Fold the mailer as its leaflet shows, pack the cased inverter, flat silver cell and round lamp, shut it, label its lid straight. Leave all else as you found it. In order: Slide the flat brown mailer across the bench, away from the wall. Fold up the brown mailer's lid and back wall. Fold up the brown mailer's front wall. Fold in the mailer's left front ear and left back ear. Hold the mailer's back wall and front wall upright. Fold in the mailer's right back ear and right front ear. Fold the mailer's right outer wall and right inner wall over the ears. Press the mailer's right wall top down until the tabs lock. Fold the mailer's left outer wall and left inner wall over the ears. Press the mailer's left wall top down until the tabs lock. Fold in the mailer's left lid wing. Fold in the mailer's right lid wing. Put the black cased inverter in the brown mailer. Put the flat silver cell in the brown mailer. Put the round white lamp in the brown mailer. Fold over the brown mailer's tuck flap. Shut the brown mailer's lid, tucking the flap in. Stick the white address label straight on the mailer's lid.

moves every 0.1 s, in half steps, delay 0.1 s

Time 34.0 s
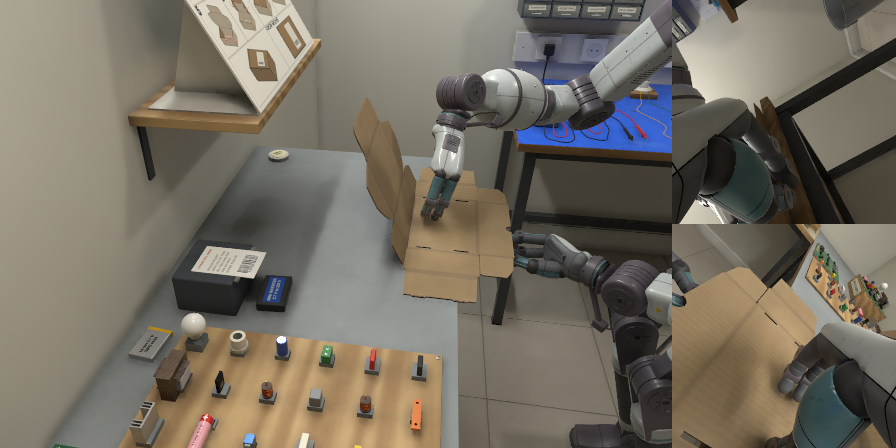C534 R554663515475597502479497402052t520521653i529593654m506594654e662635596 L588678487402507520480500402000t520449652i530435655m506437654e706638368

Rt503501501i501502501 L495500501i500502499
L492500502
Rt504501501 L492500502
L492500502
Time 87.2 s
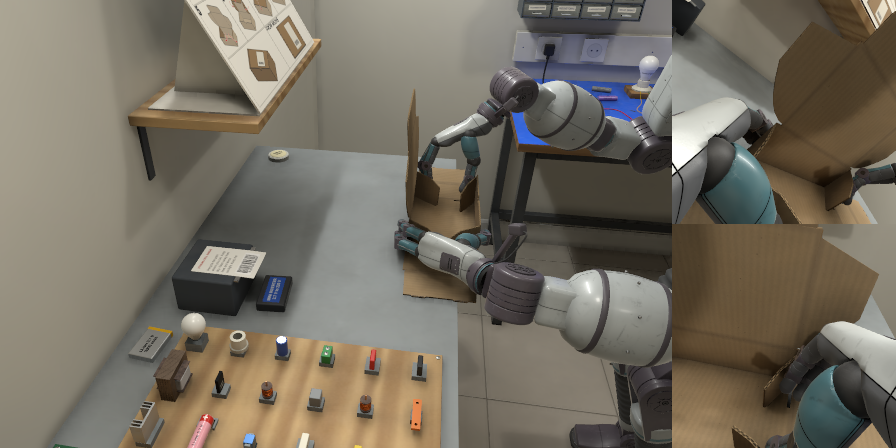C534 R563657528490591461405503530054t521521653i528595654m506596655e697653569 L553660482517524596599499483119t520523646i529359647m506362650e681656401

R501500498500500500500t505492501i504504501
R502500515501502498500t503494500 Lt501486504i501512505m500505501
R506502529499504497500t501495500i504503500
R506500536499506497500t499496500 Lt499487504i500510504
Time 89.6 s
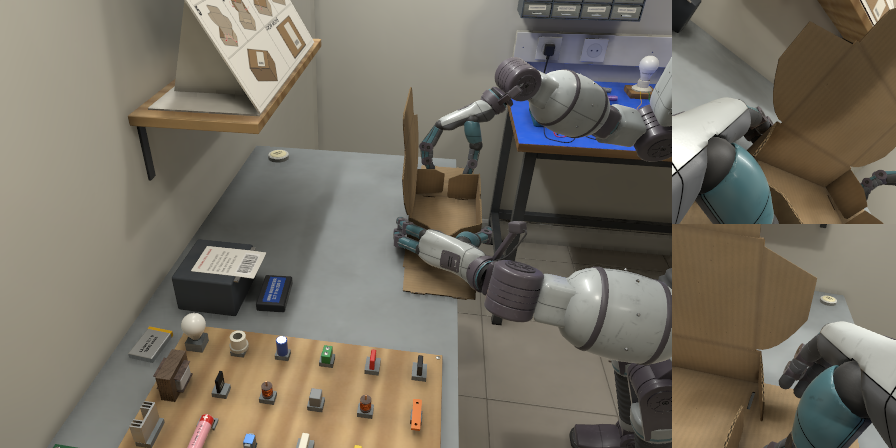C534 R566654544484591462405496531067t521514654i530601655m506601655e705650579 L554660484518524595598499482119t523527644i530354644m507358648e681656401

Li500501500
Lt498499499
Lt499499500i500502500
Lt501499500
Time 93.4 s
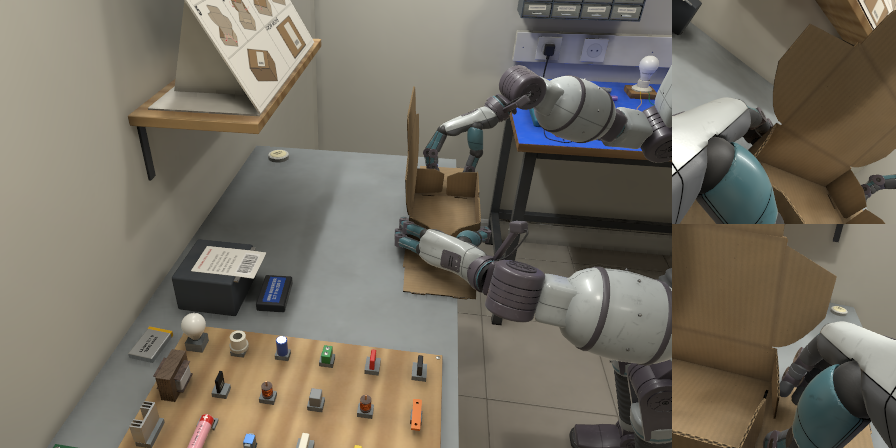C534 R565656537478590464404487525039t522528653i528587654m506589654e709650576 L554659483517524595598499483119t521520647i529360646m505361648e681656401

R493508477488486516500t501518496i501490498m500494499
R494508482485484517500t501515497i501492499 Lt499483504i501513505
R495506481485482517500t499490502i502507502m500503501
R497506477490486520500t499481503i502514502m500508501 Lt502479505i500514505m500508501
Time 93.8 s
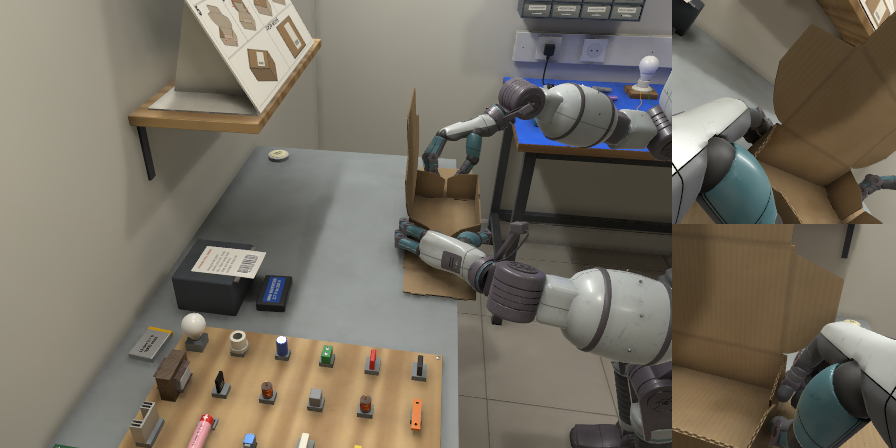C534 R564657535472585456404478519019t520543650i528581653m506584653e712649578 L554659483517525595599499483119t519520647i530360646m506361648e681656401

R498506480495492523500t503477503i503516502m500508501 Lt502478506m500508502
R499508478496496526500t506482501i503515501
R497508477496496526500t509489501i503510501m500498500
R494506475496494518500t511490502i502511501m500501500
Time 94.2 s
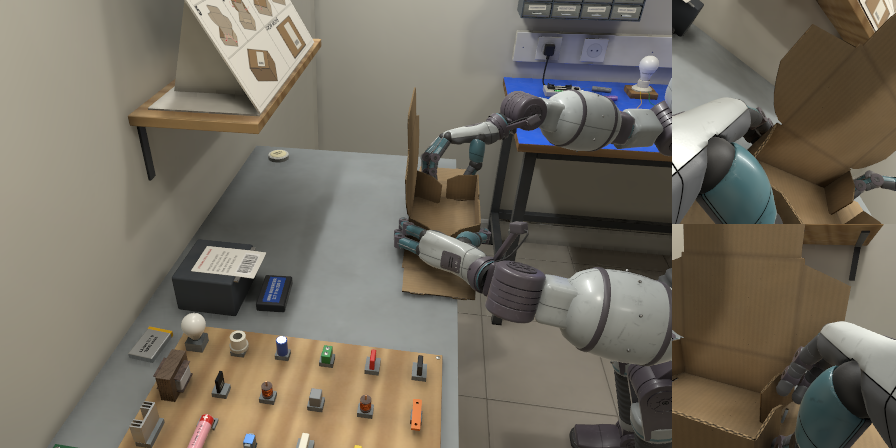C534 R563658532462579452408464514048t514523652i530590654m506592655e717647581 L554659483517524595599499483119t519520647i530360646m506361648e681656401

R491504473493494512500t514491502i502513501m500503500
Rt516493501i501513500 L506502518
Rt519496501i501513500m500503500
R496506484496502502500t521498501
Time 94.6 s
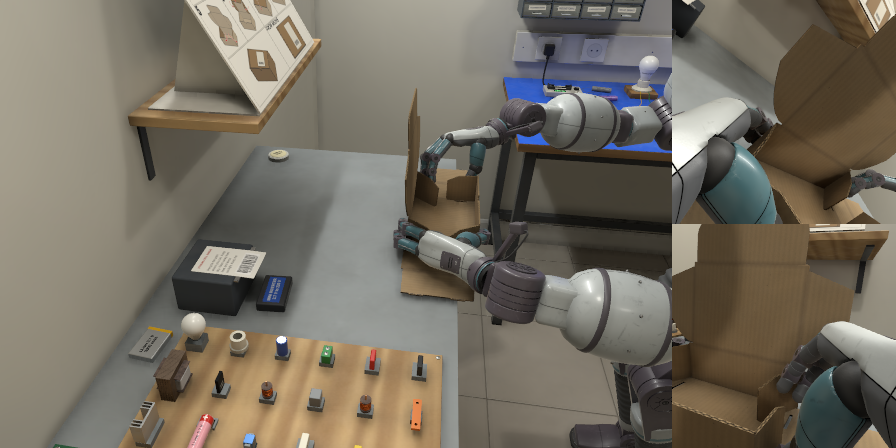C534 R562658531459576450410458510057t511516652i531594654m506594655e718645585 L553659482517525595599499483119t519520647i529360646m506360648e681655400

Rt516500502i500505501
R496504488t511507501i499497500m500498499
R501500505t501516499i499488499m500496499
R506502520t502524497i500484498m500493499
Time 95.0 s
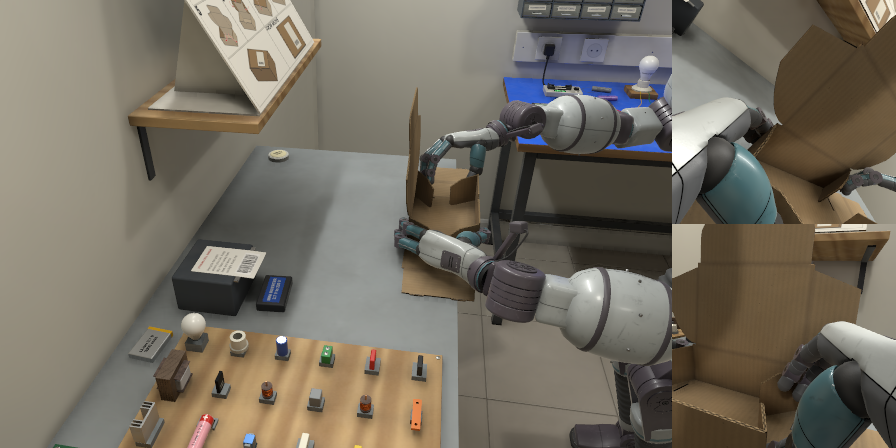C534 R562658530458575449410457511051t521521653i530593654m506593654e718645584 L554659484517524595598499483119t520520647i530361646m506361649e681656401

R509502531t502520497
R509500531t499492501i500507501m500504501 Lt501485504i500509503m500505501
R505500519m500506501 Lt500496501i500503501m500502500
Ri500511501 Lt500501500i500499500m500499500
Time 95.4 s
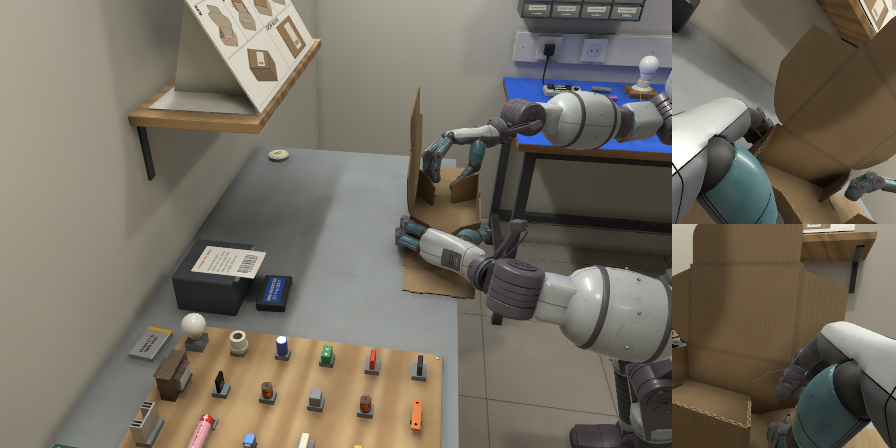C534 R564658535458575449410457511038t522532652i530588654m506591654e720643588 L555659484518524595598499482119t521520647i530361646m506361649e681656402

Lt500501499m500499499
Lt499501499i500500499m500499499
Lt499501499i500500499
Lt498500499i500500499m500499499
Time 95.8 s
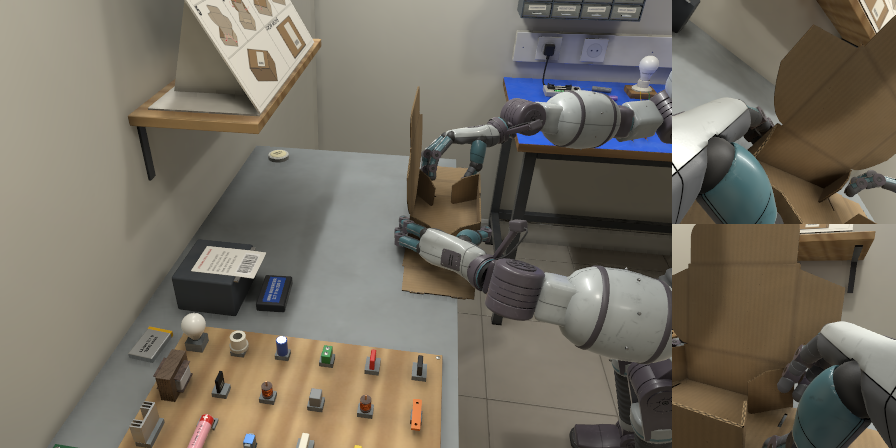C534 R564658535458575449410457512053t521521653i530595654m506595654e720642589 L554659484518524595598499482119t520522646i530359645m506359648e681656401

Lt499500500
Lt501500500
hold
hold
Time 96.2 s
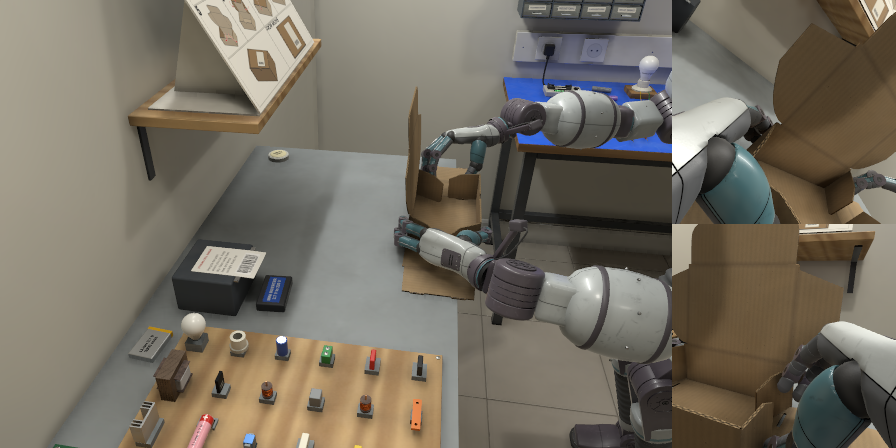C534 R564658535458575449410457512053t521521653i530595654m506595654e720642589 L554659484518524595598499482119t520523645i530358644m506358647e681656401

R500496493511490502500 Li500501501
R498492485521480504500
R497490482526476504500 Lt501499501i500502501
R497494482525480506500t500499500i500501501m500501500
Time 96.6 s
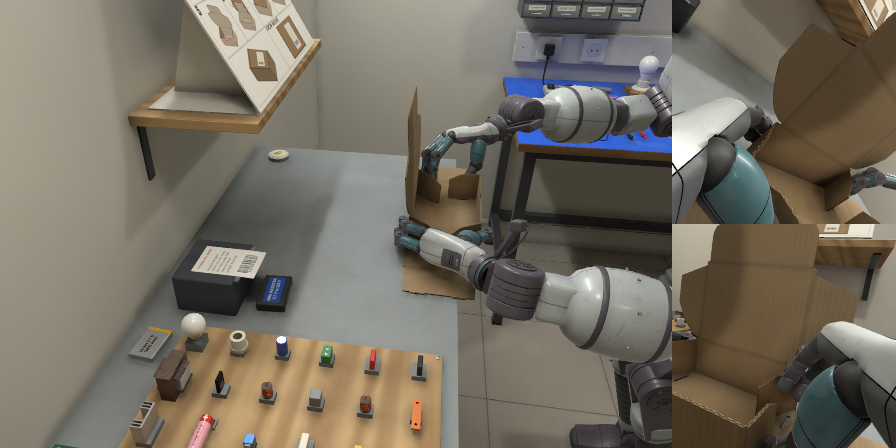C534 R564657533461579453411455500053t521521653i530595654m506595654e717640594 L554659484517524595598499482119t520524645i530357644m506358647e681656401

R499494483528492508500t500496500i500505501m500504500 Lt500498501
R499496483532506513500i500506500m500504500 Li500502501
R497496482533516515500i500506500
R496496484530516516500t501499500i500502500m500501500
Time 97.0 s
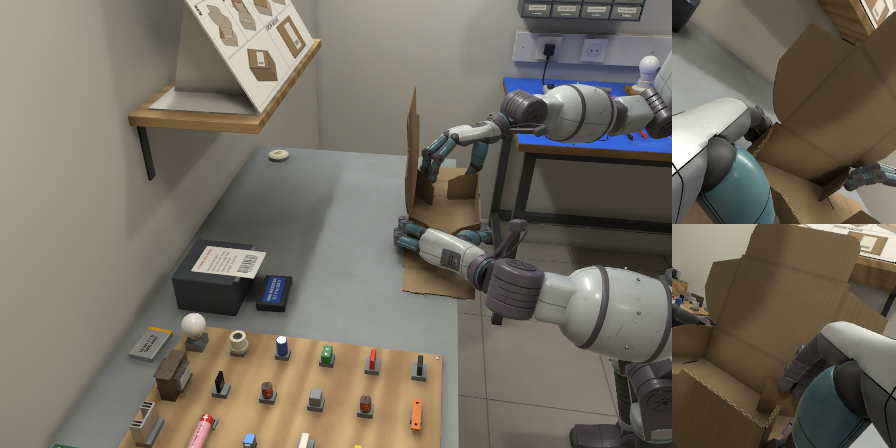C534 R563657530455585472414450488061t521518653i530599655m506598654e716644588 L554659484517524595598499482119t520523646i530358644m506358647e681656402

R497494486517506515500t501496500i500505500m500503500 Lt500498500
R498494492502494513500t501492500i500508499m500506500
Rt501490500i500510499m500507500 Li500503501
R499498502496496502500t501492500i500509499 Lt500498501
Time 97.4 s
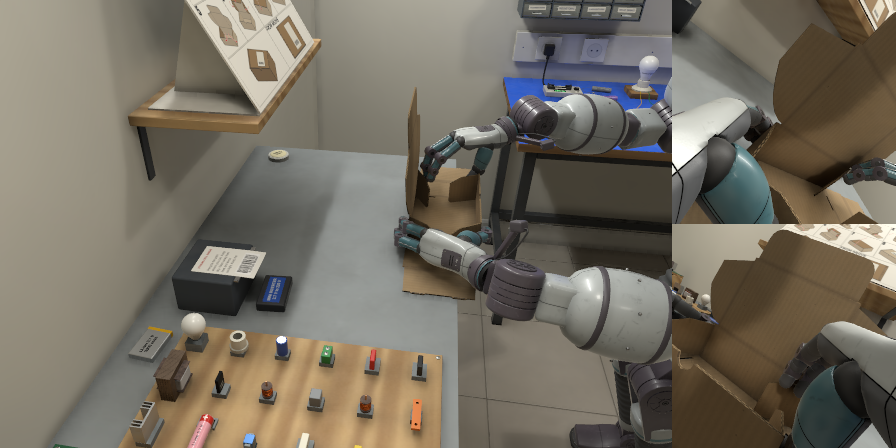C534 R562655529448582478419444485070t521513653i530604655m506602654e718646583 L554659484517524595598499482119t520522645i530358644m506358647e681656401

R501500498t500498500i500505500
Ri500498500
Ri500496501m500502500 Li501502501
Rt500501500i500496500
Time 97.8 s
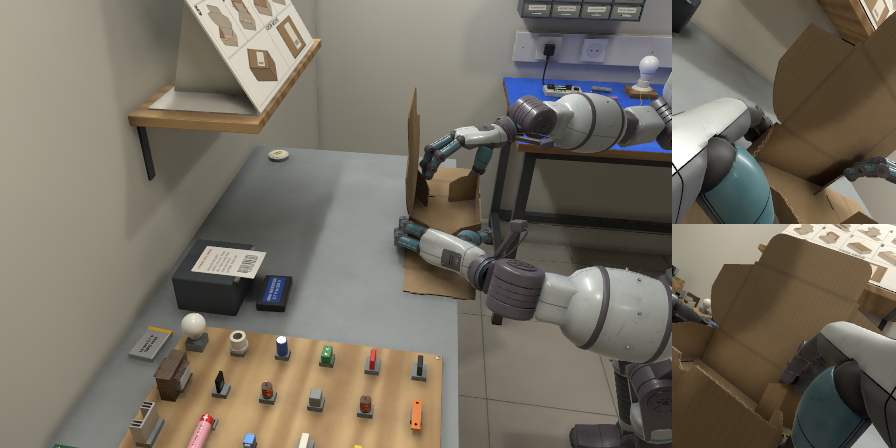C534 R562655528448582476419444484078t521509653i530609654m505605654e718645585 L554659484517524595598499482119t520523646i530359644m506358647e681656402

Rm501502500
Rt501501500i500499500m501502500
Rt501502500
Rm500502500
R498502499
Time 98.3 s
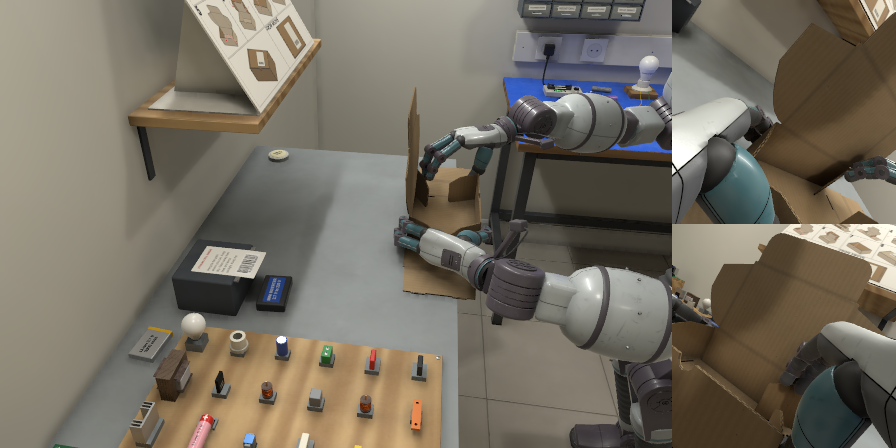C534 R562655529448582476419444485076t521510653i530606655m506606654e718645585 L554659484517524595598499483119t520522646i530359644m506358647e681656402

R496502500
R495502501m500502501
R496502500
hold
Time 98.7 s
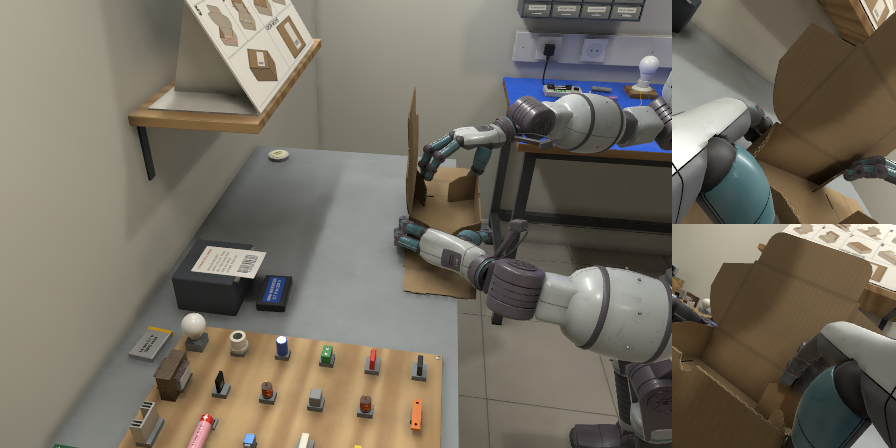C534 R562655529447582476419443484076t521510653i530606655m506607654e717645585 L554659484517524595598499483119t520522646i530359644m506358647e681656402

Lt500499501
hold
Rm499500500 Li500502502
R506502509
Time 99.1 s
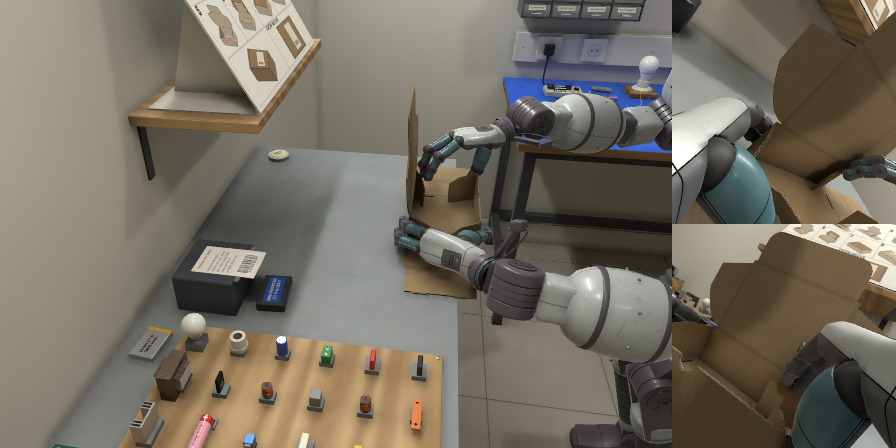C534 R561655529447582476419443485076t521510653i530606655m506607655e717645585 L554659484517524595598499483119t520523646i530359644m506358647e681656402

R519502523
R527496537 Li500503501
R527488544m500499500
R523484547t500499500
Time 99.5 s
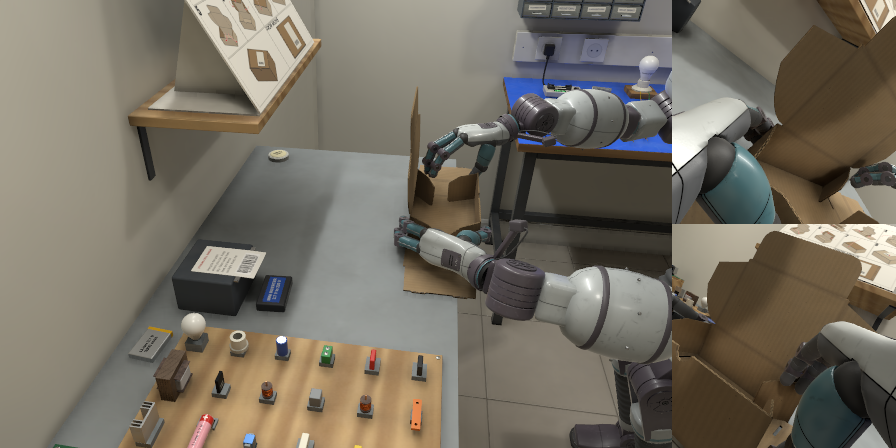C534 R565655534448582476419443485075t522511653i530606655m505607655e721642589 L554659484517524595598499482119t520523646i530359645m506358647e681656402

R520484547m501499500 Lt500498500
R515488537 Li500501500
R507494519
hold
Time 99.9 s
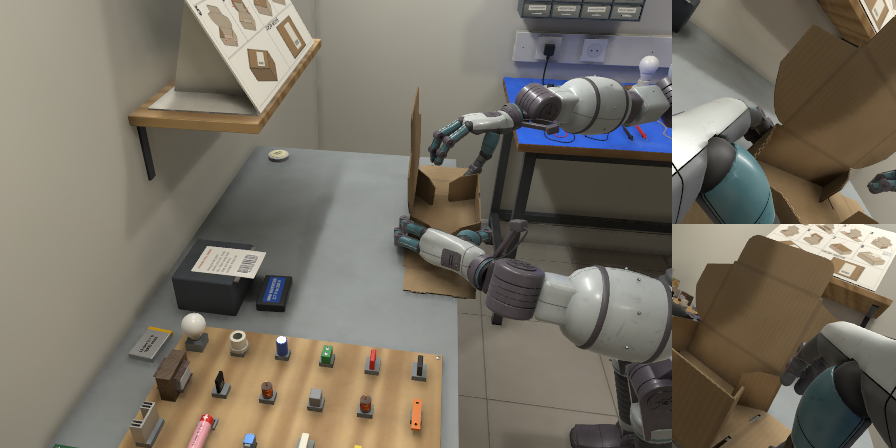C534 R569652542448582476419443484076t522510653i530606655m506606655e725635598 L554659484518524595598499482119t520522646i530359645m506358647e681656401

R500500500
hold
Lt501503498i500497497m500497498
Lt504504498i500496497
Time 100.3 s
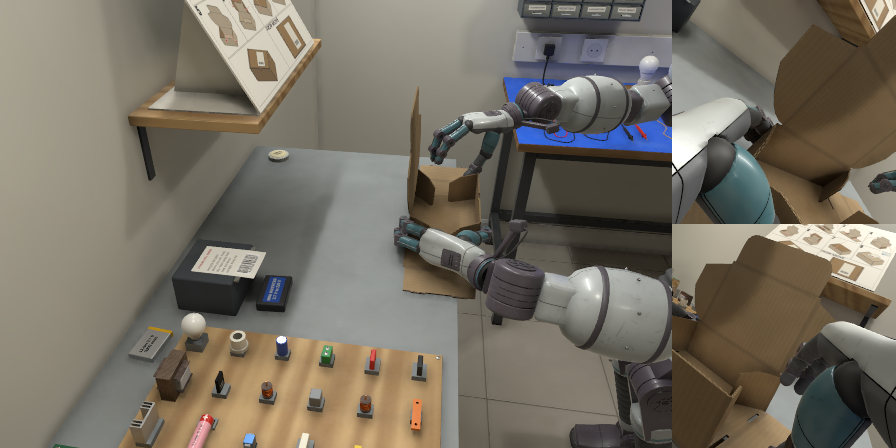C534 R569652542448582476419444484076t522510653i530606655m506606655e725635599 L554659484518524595598499482119t520522646i530359645m506358647e681656401

Lt500504497i500495496
Lt497502498m500499499
Lt495501498
Lt498501499
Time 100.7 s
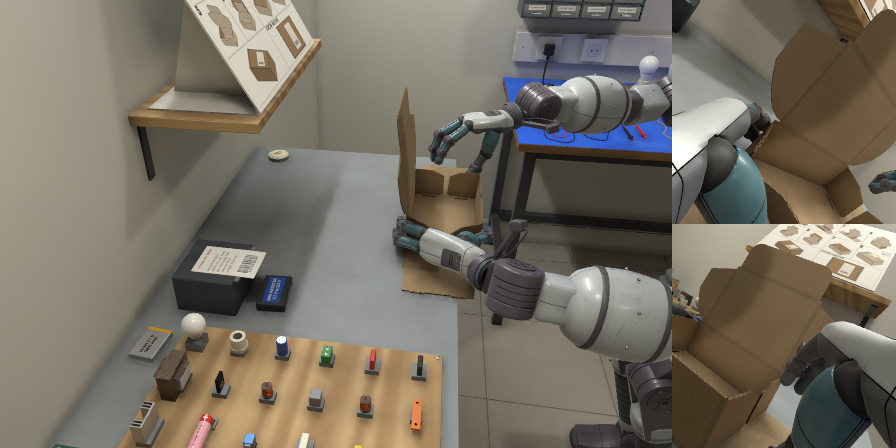C534 R569652542448582476419444484076t522510653i530606655m506606655e725635599 L554659484518524595598499482119t519526642i530354640m506355644e681656401

hold
Li500501501
Lt502500500
R503496502503490495500t500501500e487480532 Lt504502500i500494497m500502502
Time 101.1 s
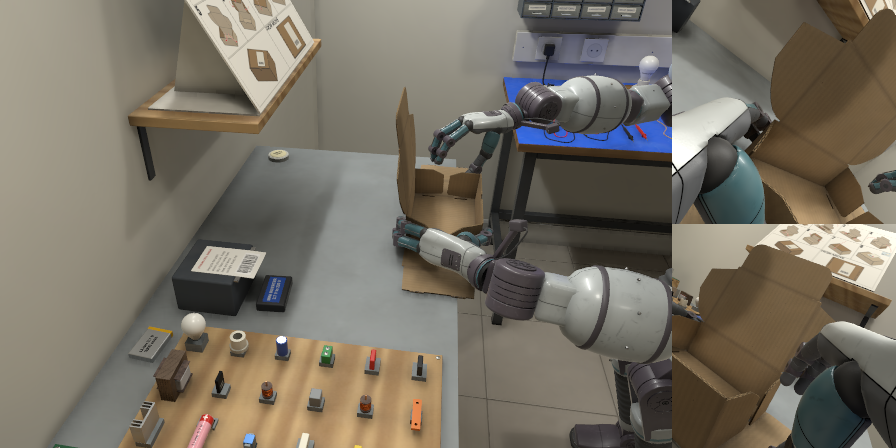C534 R569652542448582476419444484076t522510653i530606655m506606655e725635599 L554659484518524595598499482119t518527642i530354641m506355644e681656401

R510488506508472484500t500506500i500496500m500498499e458444589 Lm500504503
R513482513512458477500t500503500i500497500m500497500e432416623 L501500503m500504503
R518482513514450473500t500507500i500495500m500497500e419400626 L500502504t500492504i500504503m500501500
R520484510516446474500t500499500i500499500m500499500e413388620 Lt499481508i499511506m500504500
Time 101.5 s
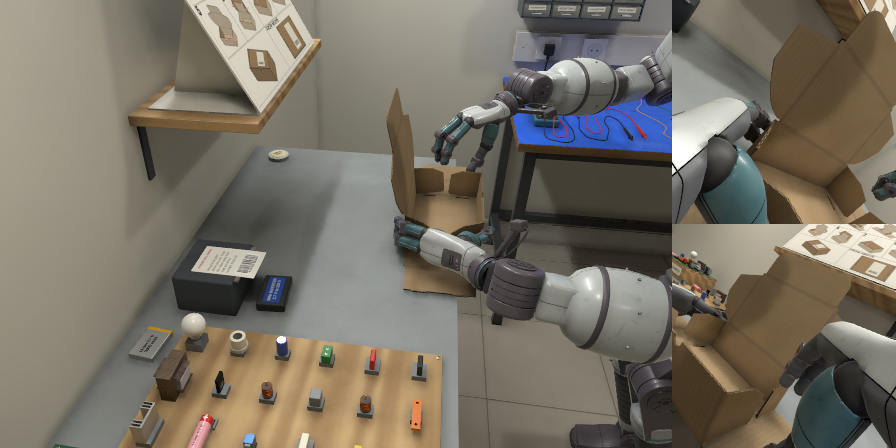C534 R572650543462589473418454464070t522514653i530603655m506604654e718626613 L555659485518525595598499482119t522529642i530348638m506357647e681656401

R523482509517446480500i500501500e414390602 Lt499471509i499517507m500507500
R527488509518446485500e430412572 L500500500m500509501
R533492508518446494500i500501500 Lt500482504m500512502
R535496505517446506500
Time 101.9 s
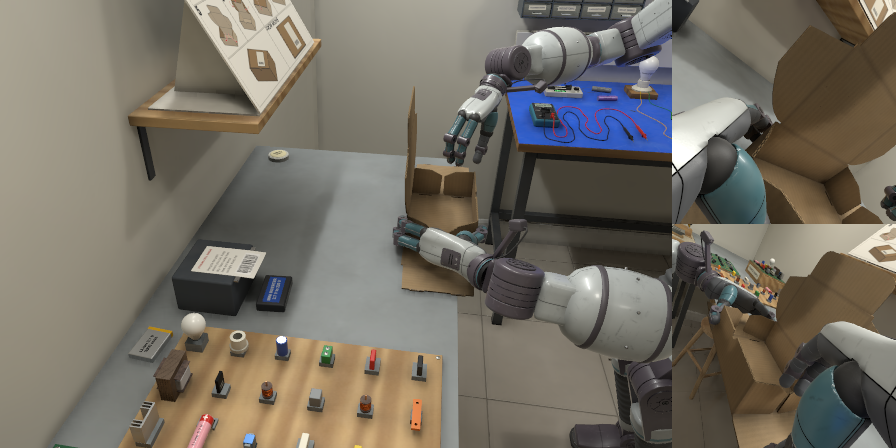C534 R578648545483595475434471431070t522513653i530603655m506603654e702606632 L554659485518524595598499482119t520516647i529357642m506356645e681656402

R538506502516450517500 L502502501t500485504i500510504m500513503
R541514502510454525500 Lt499485504i500510504
R546522502499458532500
R545526504485468533500 Lt499482504i500509504m500512503
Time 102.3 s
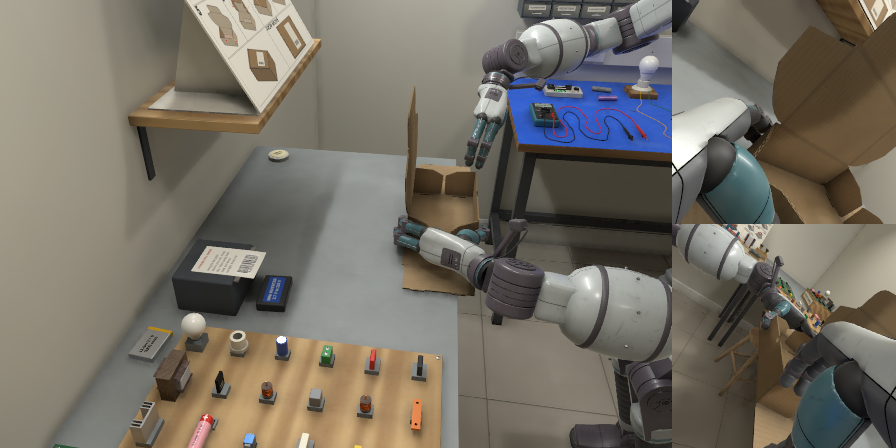C534 R586649546477595479465472411070t522513653i530603655m506603654e701599637 L555659485517524595598499482119t520517648i530359643m506358646e681656402

R537530504468482525500
R527530505456500518500
R518530501451516515500 Lt499480504i500510504m500513503
R512526500453526511500
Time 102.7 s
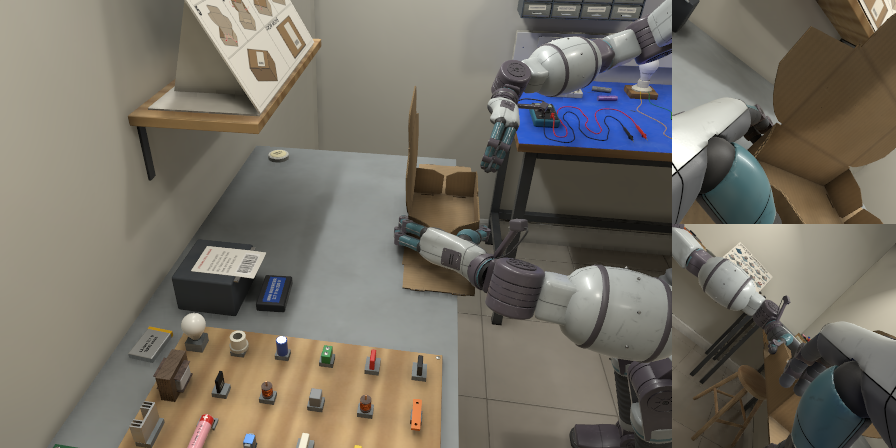C534 R592654546464582455480446418070t522513653i530603655m506604654e715604632 L555659485517524595598499482119t520517648i530359643m507358646e681656402

R505524499458534512500
R501522498460540511500
R499524497462542509500
R490526497463542508500
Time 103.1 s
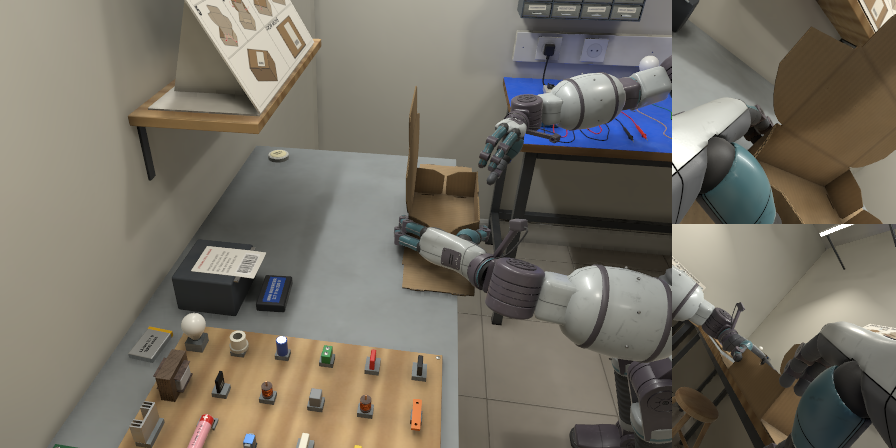C534 R592658546446563444469423445070t522513653i530603655m506604654e734622610 L555659485517524595598499482119t520518647i530359644m507359647e681656402

R474536501465540507500
R469536500473532507500
R479522499e498536433 Lt499480505i500509504m500513504
Re499510483
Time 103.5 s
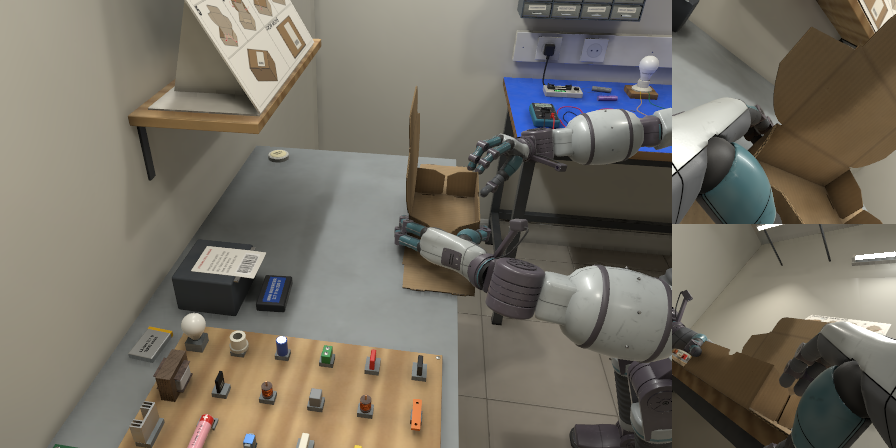C534 R587664546429547447462412472070t522513653i530603655m506604654e742640578 L555659485518524595598499482119t519518647i530359644m507359647e681656402

hold
Lt499478505m499514504
L500500500
hold
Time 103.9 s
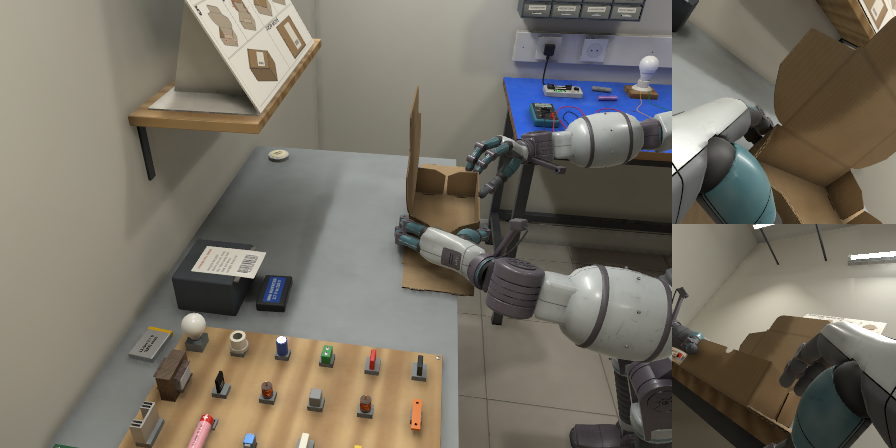C534 R587664546429547447462412472070t522513653i530603655m506604654e742640579 L555659485517524595598499482119t519518648i530360645m507359648e681656402

R498498499
hold
hold
R500498500
hold
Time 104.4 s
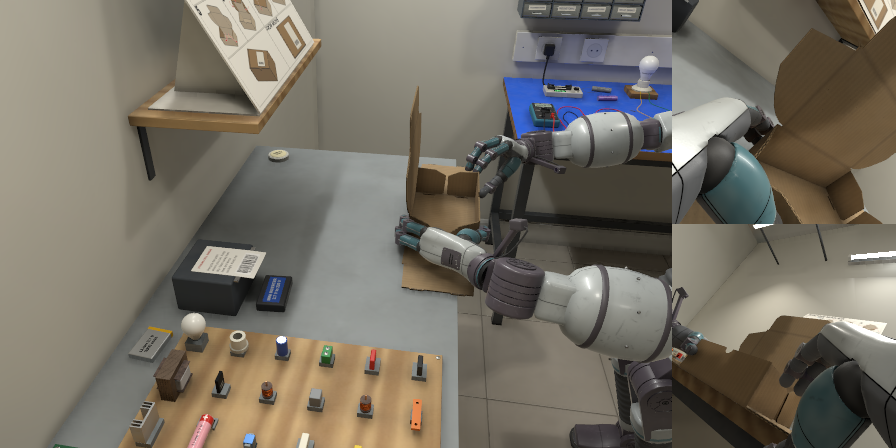C534 R587664546429547447462412472070t522513653i530603655m506604654e742640579 L555659485517524595598499482119t519518648i530360645m506359649e681656402

R496500500499502502500
R467498501497504505500e473518486 L500504500
R434492500495508509500e446532477 L500508500
R441480501496506507500 L500510500t501478505m499515503
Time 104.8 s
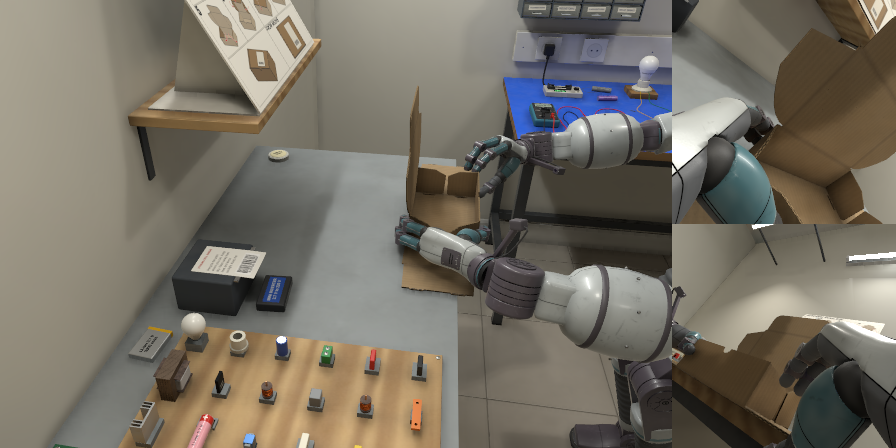C534 R585663546428546448463411473070t522513653i530603655m506604654e740641577 L555659485517524595598499482119t519518648i530360645m506359649e681656402

R474472501498504503500 L500512500
R497462505497500505500 L500514500
R500458507492496509500 L502516501
R497454510489494514500t499501500e487508494 Lt496478505
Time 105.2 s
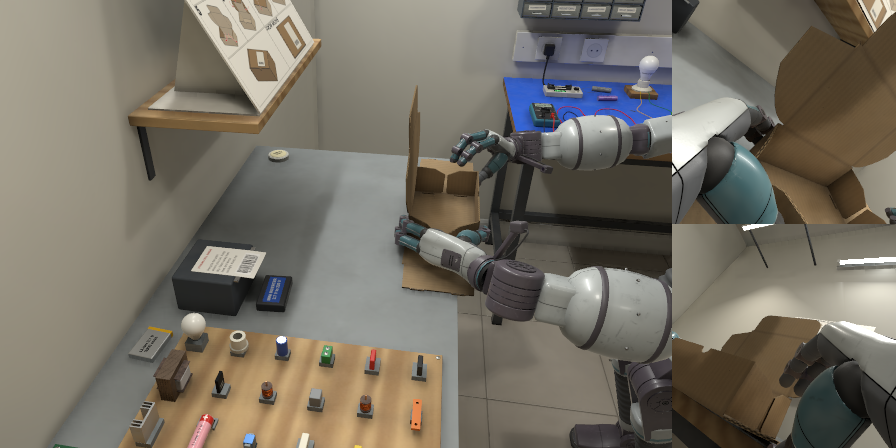C534 R577658546425541448466409476071t522512653i530603655m506604654e735644576 L554660485517524596598500482119t523519648i532359645m508359649e681656402

R494452506487492518500t499502500e479512488
R494450499485490521500e472522465 L501514503t498474505i497513504m498511501
R496454491485490521500t499505500e468530441
R497470489489494514500t499506500e476524450
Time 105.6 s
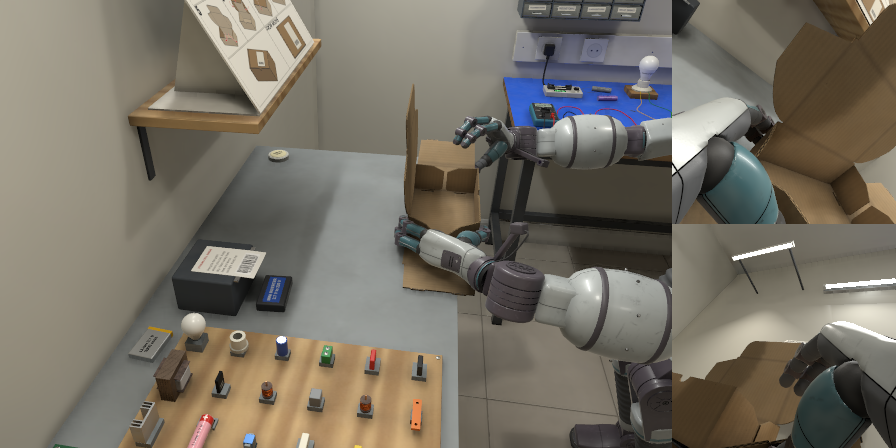C534 R577646547424525440481403485074t521509653i530603655m506604654e729648568 L554660485517524596598501483119t525519648i532359644m509359648e682656403

Rt500506500
Rt500506500
Rt501505500
R498498499497498501500 Lt495475505m497511503
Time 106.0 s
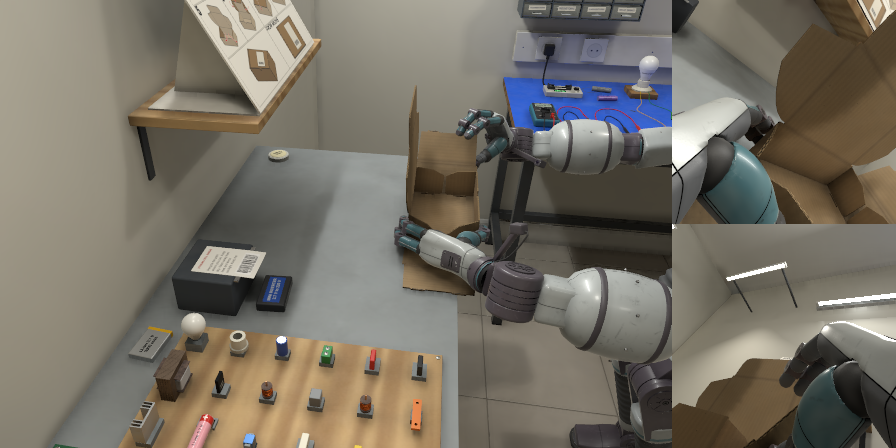C534 R577643546424519438485402487070t520513653i530603655m506604654e728650566 L554660485517525595598501482119t526518648i532360645m509359648e681656403

R494486494491494511500
R488474488483490520500e456524457
R489472479477490526500e445528436
R493478473474492527500t501502500i500499500m500499500
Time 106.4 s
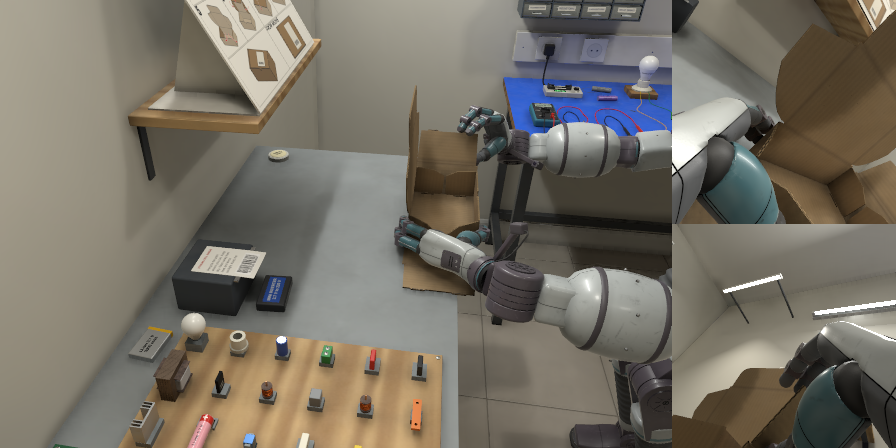C534 R576640544425510434492401493069t520514653i530603655m506604654e724652562 L554660485517525595598501482119t526518648i532360645m508359648e681656403

R495498474478496524500t501500500i500495500m500495500
R495522478483498516500t501500500
R492536486495500504500i500495500m500495500
R490540489510500492500t502501500i500499500m500499500
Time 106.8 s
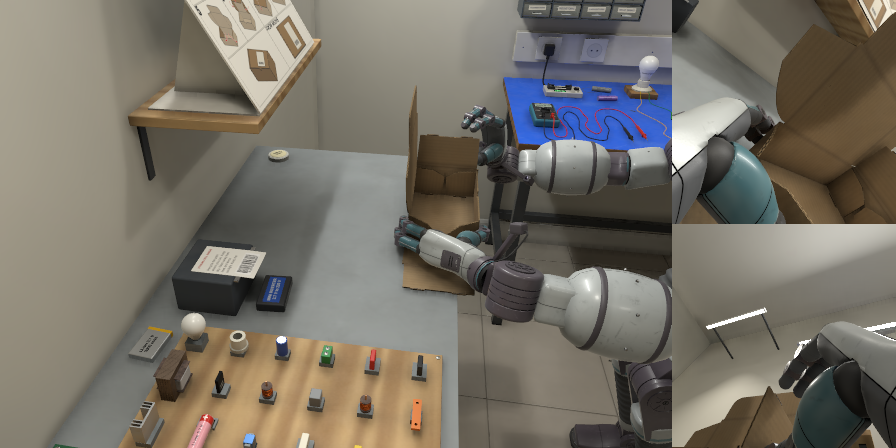C534 R576638540428489432508401507064t519516653i530599655m506600654e715656550 L554660485517525595598501482119t526518648i532360645m508359648e681656403

R488526488523496486500t503507500i500493500m500497500
R489512484531494484500t503503500i500492499m500495499e516486566
R489504484537494485500t503497501i500490499m500496499e515482579 Lt494475505i498512505m499512503
R487502483539494486500t503495502m500498500e511480582
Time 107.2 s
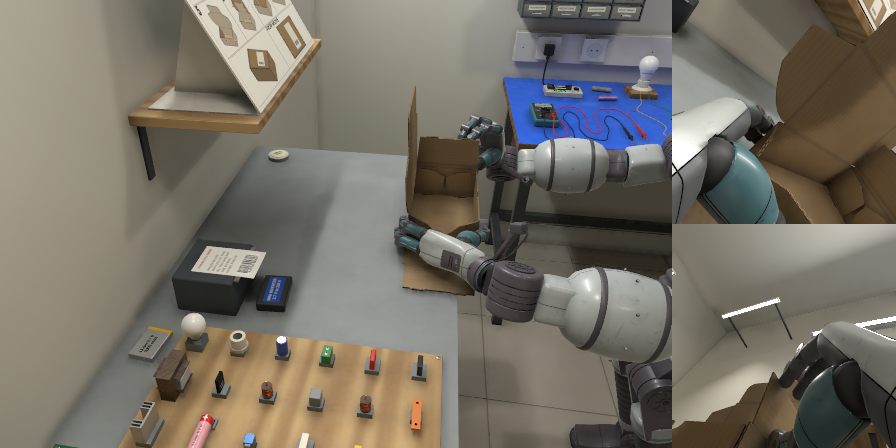C534 R575643538428502430502400495049t519530651i530603655m506596654e717655556 L554660485517525595598501482119t525518648i532359644m508359648e681656402

R487502483538494488500t503492502i500490499m500501500
R488504481536492487500t503489502i499492500m500503501
R486506480535492489500t503487502i500494500m500504501
R487508478537492490500t504486502 Lt494477504i498513504m498513502
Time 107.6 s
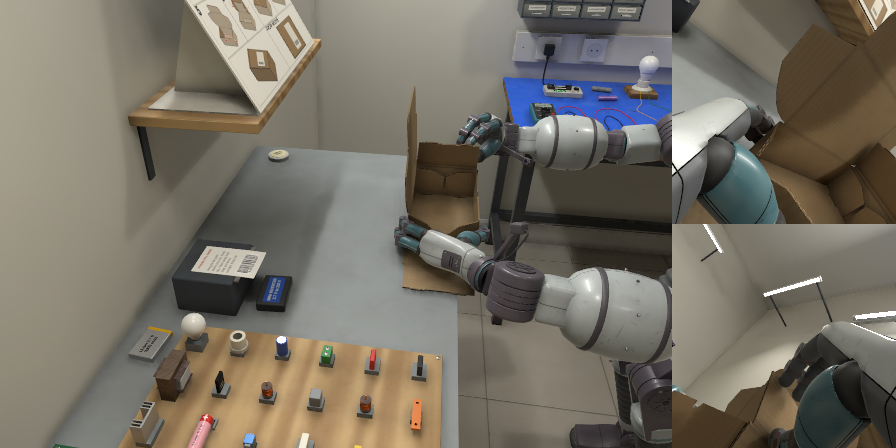C534 R574642536433526431495405469048t518531651i530603655m506595654e718650573 L555660485517525595598500482119t525517648i532359645m508358648e681656402

R485512475546492486500t505483502e478454606
R482514468556488480500t505481502i500493499
R482520472561486476500t506477502i499491499
R482526475561486474500t507476503i499489499m500499500
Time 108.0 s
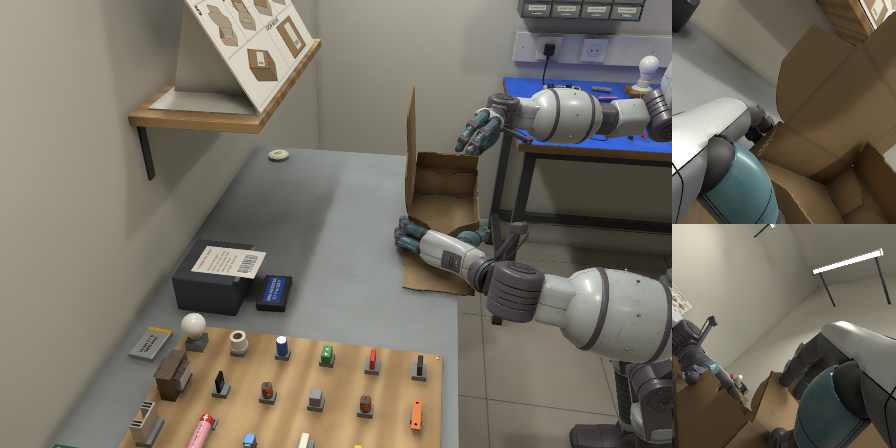C534 R573642532441554440489421440049t518531651i530603655m506598655e714640595 L555660485517524595598500483119t525517648i532359645m508358648e681656402

R483534478556488473500t508474503i500489500
R483542482552490476500t506482504i500496500m500498500
R485550486548492475500t504492503i500497500
R486556492543494475500t504499501i500493499m500497499
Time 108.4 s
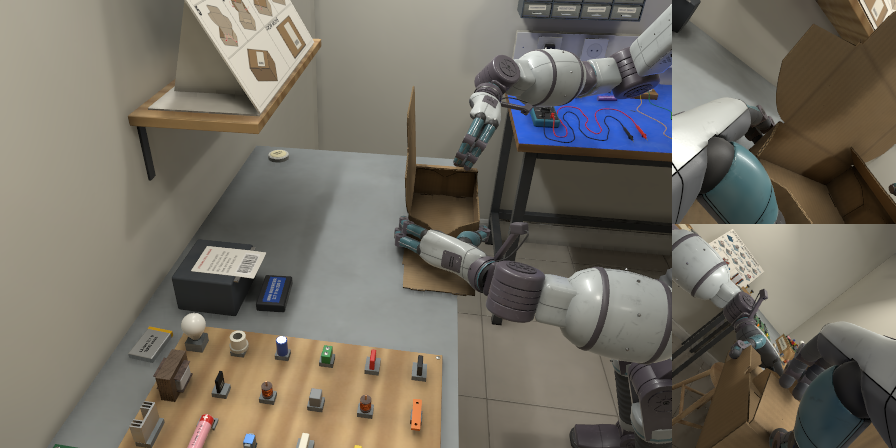C534 R572644529458585469484459410047t518533651i530604655m506597655e692619622 L555660485517524596599500483119t525517648i532359644m508358648e681656403

R485558493537496478500t505507500i500485499m500494498
R486560496531496479500t507515498i500475498m500491498
R488564497528496482500t508514498
R488568500526496483500i500472497m500496499
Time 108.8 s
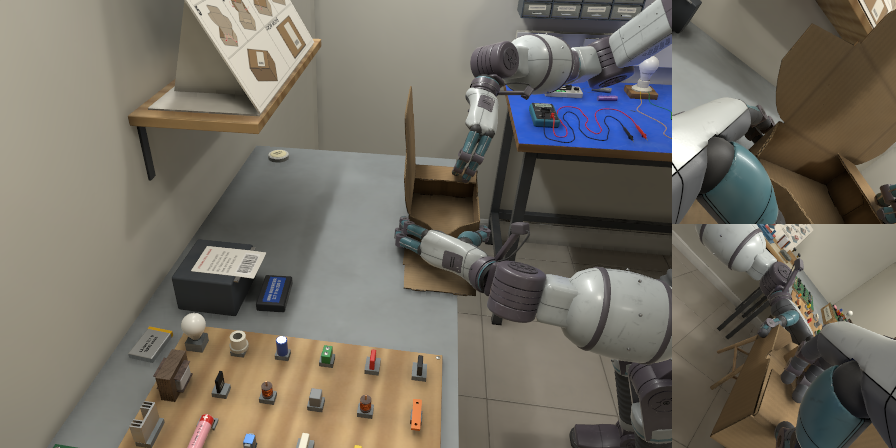C534 R571646529470595494480487403040t515540648i529610655m506590653e677617622 L555660485516524596599500483119t525517648i532358644m508358648e682656403

R489572503525496485500
R491506504498500499500t509511500 L492506502500500500500m499514503
hold
Lt497475505i497513504m498511502
